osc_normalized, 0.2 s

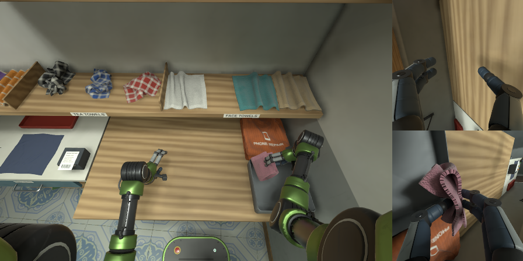R 495 -367 167, 0 67 -74, 1 74 67, 8, tips 0 -13 143, 12 12 147, -12 12 147. L 487 166 211, 76 -29 -58, -54 21 -81, 79, tips 0 48 145, 12 -48 147, -12 -48 147. Base. Head 0 54. Camera 106 -1 1002, 58 0 -81, 0 -100 0

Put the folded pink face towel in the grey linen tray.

[0.000, -0.095, -0.076, -0.030, 0.002, 0.000, 1.00, 0.000, 0.000, 0.000, 0.000, 0.000, 0.000, 0.000, 0.000, 0.000, 0.000, -0.002, 0.000, 0.000, 0.000, 0.000, -0.25, 0.000, 0.000, 0.000, 0.000, 0.000, 0.000, 0.000, 0.000, 0.000, 0.000, 0.000, 0.000, 0.000, 0.000]
